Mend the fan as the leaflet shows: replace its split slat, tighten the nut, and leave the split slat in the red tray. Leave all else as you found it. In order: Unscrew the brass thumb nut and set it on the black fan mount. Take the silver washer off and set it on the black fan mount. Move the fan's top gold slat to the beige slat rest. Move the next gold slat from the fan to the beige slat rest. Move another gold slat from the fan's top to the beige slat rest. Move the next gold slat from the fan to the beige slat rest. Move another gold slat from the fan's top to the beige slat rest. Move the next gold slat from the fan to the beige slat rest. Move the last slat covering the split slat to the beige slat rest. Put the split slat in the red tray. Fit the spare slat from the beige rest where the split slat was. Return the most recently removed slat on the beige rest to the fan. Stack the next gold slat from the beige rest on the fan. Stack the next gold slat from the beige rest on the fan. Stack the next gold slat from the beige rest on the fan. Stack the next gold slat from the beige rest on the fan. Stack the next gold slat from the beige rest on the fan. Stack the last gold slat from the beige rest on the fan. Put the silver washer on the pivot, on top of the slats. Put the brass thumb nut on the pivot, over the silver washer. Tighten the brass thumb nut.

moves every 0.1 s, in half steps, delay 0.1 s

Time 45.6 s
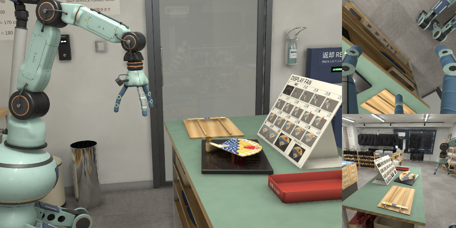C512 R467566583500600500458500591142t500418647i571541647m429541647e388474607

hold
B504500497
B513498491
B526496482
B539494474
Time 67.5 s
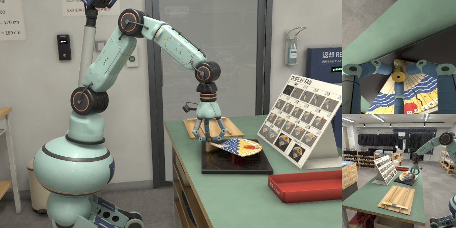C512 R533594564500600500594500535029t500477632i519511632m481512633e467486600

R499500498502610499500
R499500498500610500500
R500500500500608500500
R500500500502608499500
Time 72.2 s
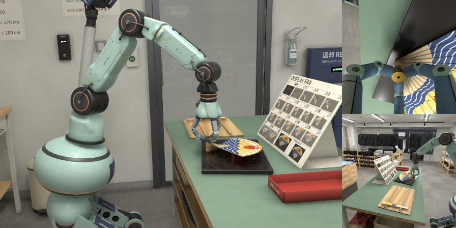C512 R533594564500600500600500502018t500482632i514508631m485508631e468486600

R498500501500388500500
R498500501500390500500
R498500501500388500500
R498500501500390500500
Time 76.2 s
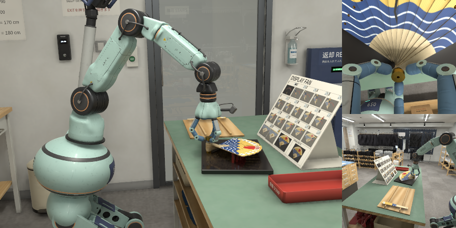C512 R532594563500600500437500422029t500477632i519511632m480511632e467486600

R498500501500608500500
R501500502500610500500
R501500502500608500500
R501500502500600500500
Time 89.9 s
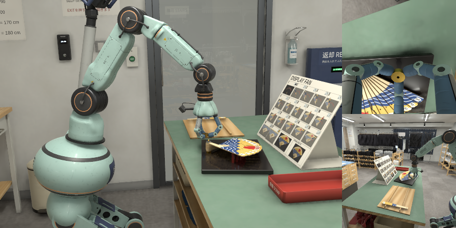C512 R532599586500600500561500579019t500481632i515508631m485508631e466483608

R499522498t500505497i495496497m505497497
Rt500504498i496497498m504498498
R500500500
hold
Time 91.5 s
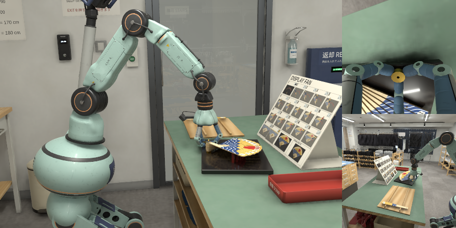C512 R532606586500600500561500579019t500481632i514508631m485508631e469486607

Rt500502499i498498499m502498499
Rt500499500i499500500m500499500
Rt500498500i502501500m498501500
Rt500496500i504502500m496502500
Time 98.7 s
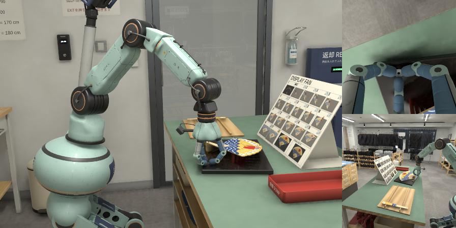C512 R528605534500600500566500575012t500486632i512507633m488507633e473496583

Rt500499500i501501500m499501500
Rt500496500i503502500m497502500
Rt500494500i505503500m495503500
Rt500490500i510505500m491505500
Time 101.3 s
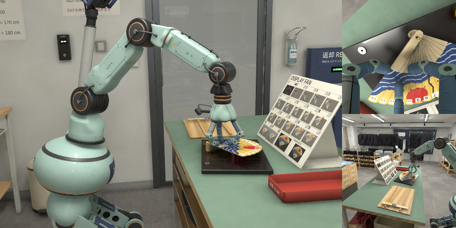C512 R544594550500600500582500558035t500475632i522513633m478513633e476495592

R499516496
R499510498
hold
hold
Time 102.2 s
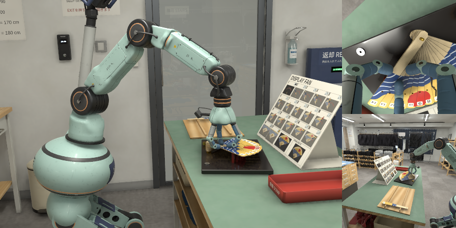C512 R544596550500600500582500558027t500479633i518511632m481511633e476496591

Rt500502498i498498498m503498498
hold
Ri498498499m502498499
hold
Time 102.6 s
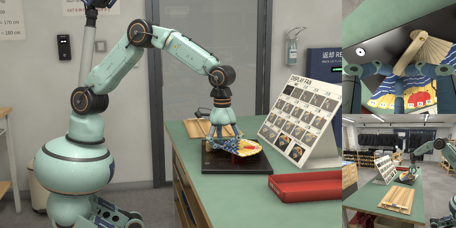C512 R543596550500600500582500558024t500479632i517510631m484511631e476496591

hold
hold
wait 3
R500492500
R499482503
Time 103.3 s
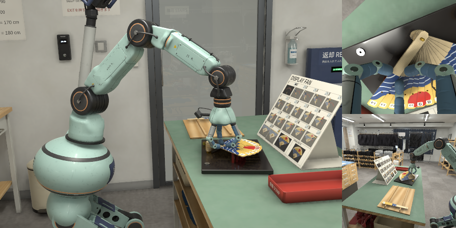C512 R543596550500600500582500558023t500479632i516510631m484510631e476496591

R500474500
R500474500
R500482500
hold
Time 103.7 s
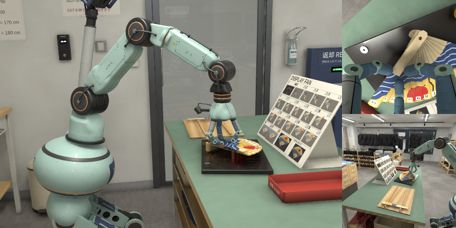C512 R543592550500600500581500558022t500479632i516510631m484510631e475494592

hold
hold
R500498500
R499492504
R500482523500496500500
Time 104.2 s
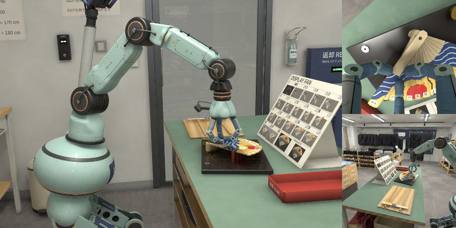C512 R543590550500600500582500558022t500479632i516510631m484510631e475494592

R500476549502488499500
R500484585501478497500
R499494613503472497500
R497498626504468499500
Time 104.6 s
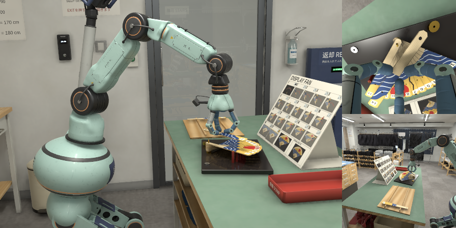C512 R543587564501600501574499567022t500479632i516509631m484510631e472490598

R498500628504466499500
R501500629503466497500
R499500632504468499500
R499500630506468498500
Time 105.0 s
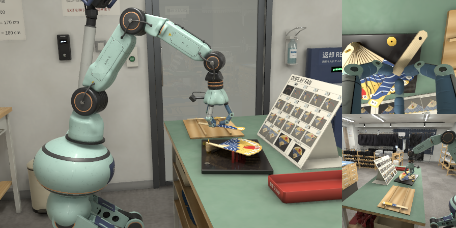C512 R543587593503600503555496584022t500479632i516509631m484510631e467484609

R499500630506466498500
R499500630506466498500
R499500630506468500500
R500500627506468500500
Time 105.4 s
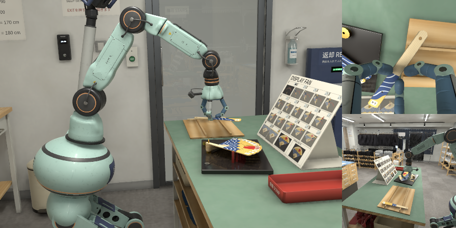C512 R543587621503600506532493594022t500479632i516509631m484510631e464482617

R501500631506466500500
R501500631504466501500
R500502627504468499500
R500510621506470500500
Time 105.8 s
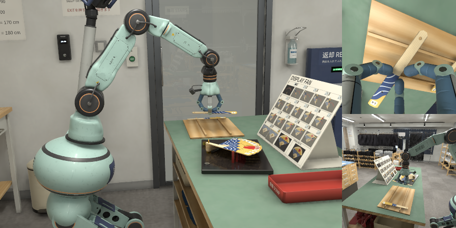C512 R543587654500600509504491599022t500479632i516509631m484510631e467485628

R500520604506474500500
R500532568504482501500
R500538530
R500526506502498499500
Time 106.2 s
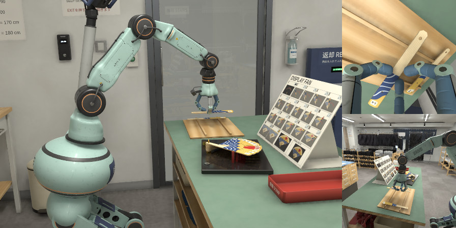C512 R542593669498599512491488599022t500479632i516509631m484510631e472489634

hold
hold
hold
R500504517
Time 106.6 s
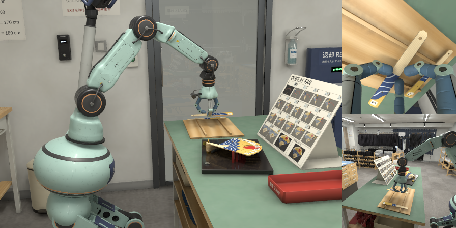C512 R542594669499599512490488599022t500479632i516509631m484510631e472490634

R498510537
R498518549
R496524550
R498534537
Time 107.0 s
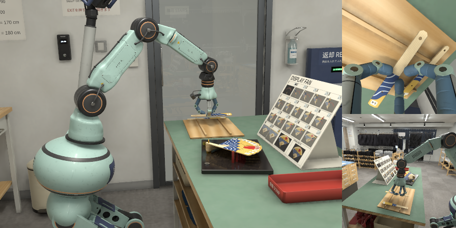C512 R542598679499599512490488599022t500479632i516509631m484510631e474492638

R498540520
R500536506
R501526502
hold
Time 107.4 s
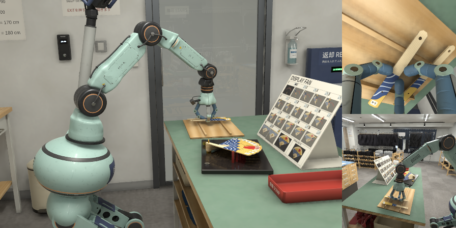C512 R542605681499599512490488599022t500479632i516509631m484510631e476495640

hold
hold
R500502500t500503499i498499499
Rt500501500i500499500m499499500
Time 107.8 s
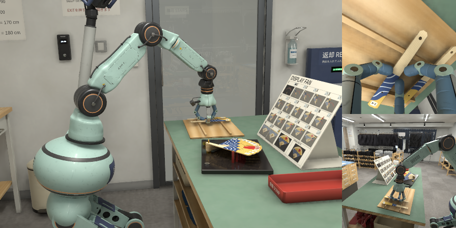C512 R542605681499599512490488599022t500479632i516510631m485510631e477496641

Rt500498501i504502501m496501501
Rt500495501i506503501m494502501
Rt500495501i506503502m494502502
Ri504502501m496502501
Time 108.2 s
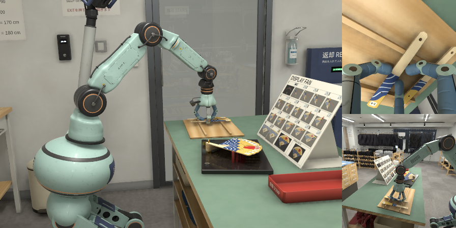C512 R542605681499599512490488599030t500476633i520512632m481511632e477496641

hold
hold
R500498500
R500490500
R501478497
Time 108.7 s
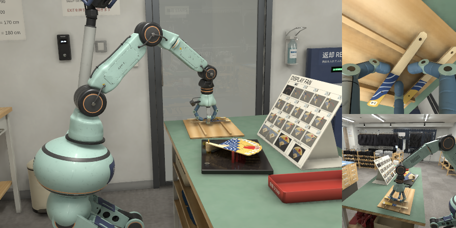C512 R542605681499599512490488599035t500474633i522513633m478513633e477496641

R500452489
R500432475500504500500
R500430441498512501500
R501444411496518501500
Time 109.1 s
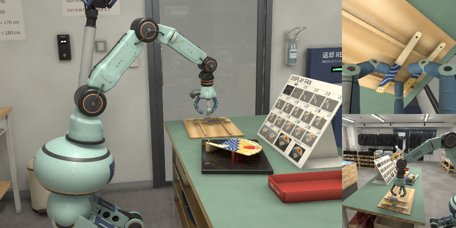C512 R542594677500599512493488599035t500474633i522513633m478513633e473491638

R503464389496522501500
R503480376496526501500
R503492370496528499500
R503498368496528499500
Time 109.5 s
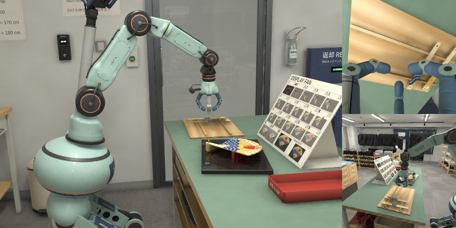C512 R543587652501599510510490599035t500474633i522513633m478513633e467485628

R504500365494528502500
R504500365494526502500
R504502367494526502500
R504502367494528502500
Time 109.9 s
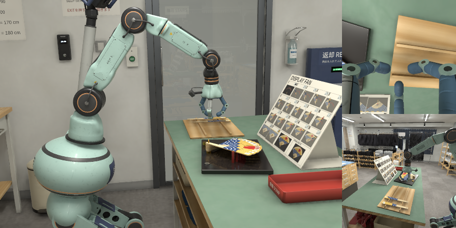C512 R543586623502600507530492595035t500474633i522513633m478513633e465483620

R506500365494528502500
R504500365496528501500
R504502365496528501500
R504502365494528502500
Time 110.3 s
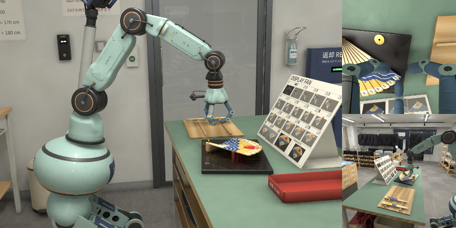C512 R544587594502600505550495587035t500474633i522513633m478513633e467484611

R506500365494528502500
R505502369494526502500
R503510376494524502500
R505520392496522501500
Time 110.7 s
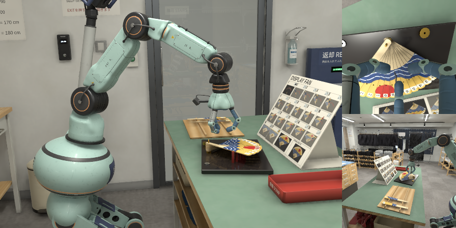C512 R545587564501600502566498575035t500474633i522513633m478513633e472489600

R503534429498514501500
R501540468498506501500
R502526493
hold
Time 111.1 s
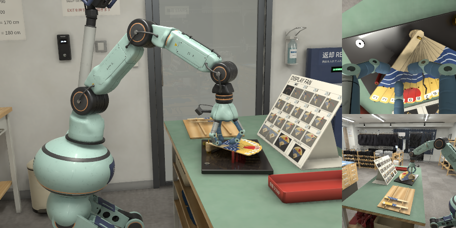C512 R545594551500600501573500569035t500474633i522513633m478513633e476495592

hold
hold
R501508502
R501514502
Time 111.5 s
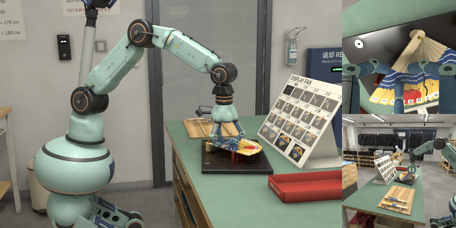C512 R545595551500600500573500569035t500474633i522513633m478513633e477496592

R500514500
R500510500
R500506500
hold
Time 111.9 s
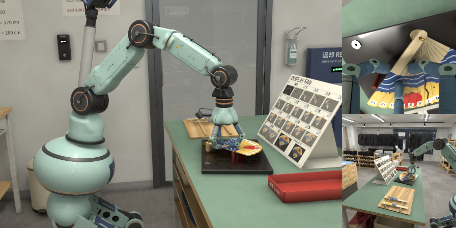C512 R545597552500600500573500569035t500474633i522513632m478513632e477497591

hold
Rt500506500i496498501m504498501
hold
Rt500505500
Rt500501500i496498500m504498500
Rt500499499i499499499m501499499
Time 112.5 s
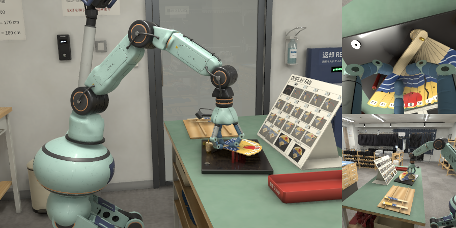C512 R545597551500600500573500569027t500479633i519511632m481511633e477497591

Rt500501498i497498498m503498498
hold
Rt500503499
Ri499498500
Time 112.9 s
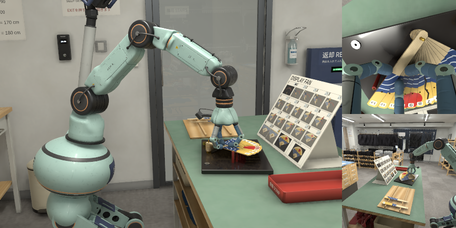C512 R545597552500600500573500569024t500479632i517510631m483510631e477497591

Rm501498500
hold
hold
hold
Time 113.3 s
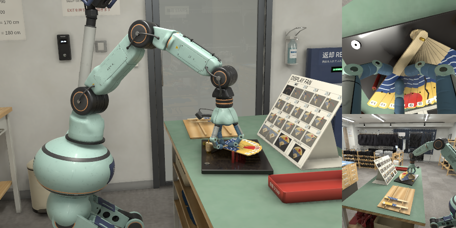C512 R545597552500600500573500569024t500479632i516510632m484511632e477497591

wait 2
R498492501
R498480501
R500472500t500504499i499497499m501497499
R500472500
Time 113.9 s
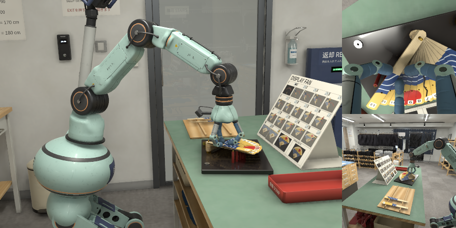C512 R545593552500600500573500569023t500479632i516510632m484510632e476495592

R500482500i499496499m502498499
Rt500503498
R500498500
hold
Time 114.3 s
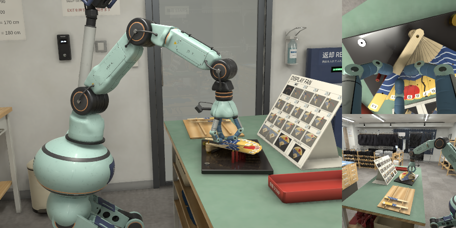C512 R545591552500600500573500569022t500479633i516509632m485510631e476495592

hold
R500498500
R501494502
R500482519500496500500
R499474545500492500500
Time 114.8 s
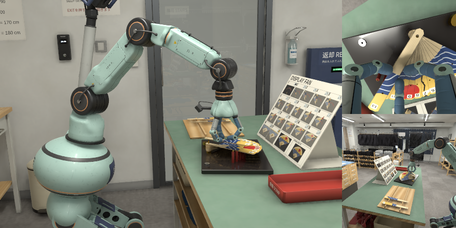C512 R545590552500600500573500569022t500479633i516509632m485510631e475494593

R498482579502484499500
R497494607504478499500i500498500m500497500
R497500618504476499500
R497500624504474501500
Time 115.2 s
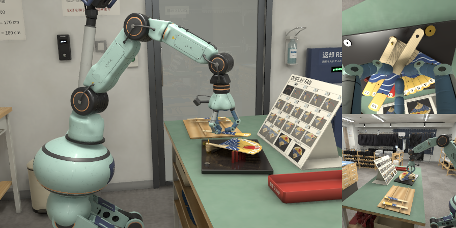C512 R545587568501600501565498576022t500479633i516508632m485510632e472489600

R499500623506474500500
R499500623506474500500
R497500624506474500500
R498500621504474501500
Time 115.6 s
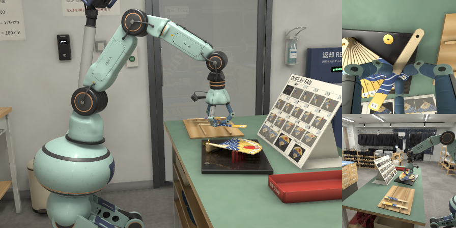C512 R544587598501600505546496589022t500479633i516508632m485510632e467484612

R499500623504474501500
R497500626506474500500
R497500624506474500500
R497500626504474501500
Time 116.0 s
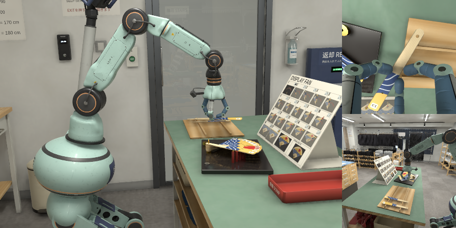C512 R544587622499600507530493595022t500479633i516508632m485510632e467484618

R499500625505474502500
R500500621507474502500
R499504619506474500500
R497514618504476501500
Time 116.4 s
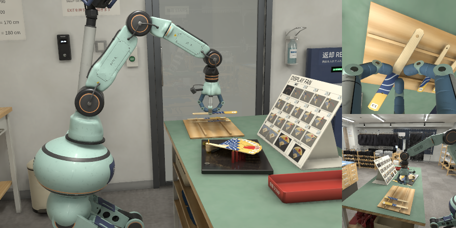C512 R543587653497599510508490599022t500479633i516509632m485509632e469487629

R498538598504480501500
R500562572504486501500
R501568540503492501500
R501556515
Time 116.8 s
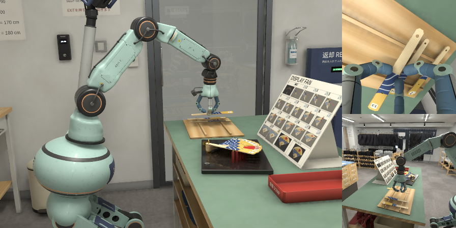C512 R543594671495599511496489599022t500479633i516509632m485509632e474492635

R501540502
R500526500502500499500
R499514498
hold
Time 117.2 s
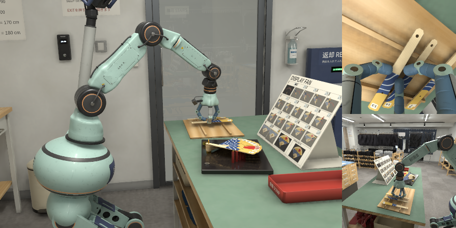C512 R543604673494599512494488599022t500479633i516509632m485509632e478496637

hold
hold
Rt500503498i500499500
Rt500501500m500499500
Rt500499500i501501500m499501500
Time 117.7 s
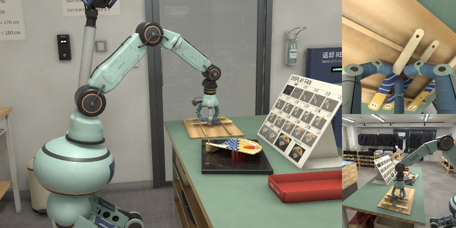C512 R543605673494599512494488599022t500479633i516509632m485509632e478496637

Rt500496500i503502500m497502500
Rt500494500i505503500m495503500
Rt500497499i505503500m494503500
hold
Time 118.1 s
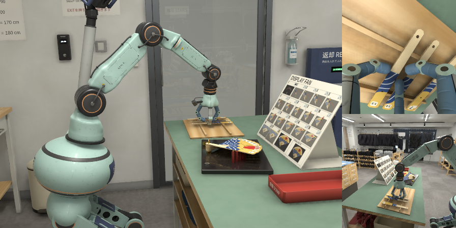C512 R543605673494599512494488599031t500474633i519511632m481511632e478496637

hold
hold
R500492500
R500480500
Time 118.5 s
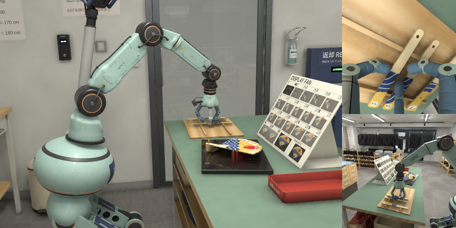C512 R542604673494599512494488599035t500474632i522512632m478513632e478496637

R500456489500502500500
R500436475500504500500
R502434446497510499500
R503446418497514499500
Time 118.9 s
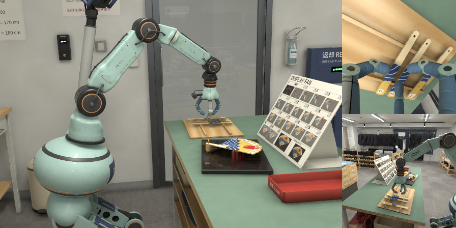C512 R543594669495599512497488599035t500474632i522512632m478513632e474492635

R502464396496518499500
R502480385496520499500
R503492382496520499500
R506498377496522499500
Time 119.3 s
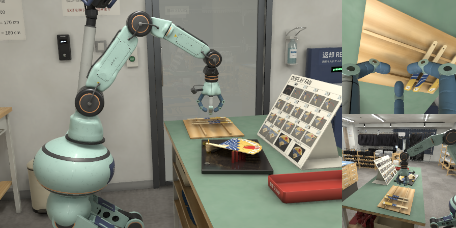C512 R543587645498599510511490599035t500474632i522512632m478513632e469486626

R506500377496522499500
R503500376494522500500
R503500376494522500500
R504502373494522500500
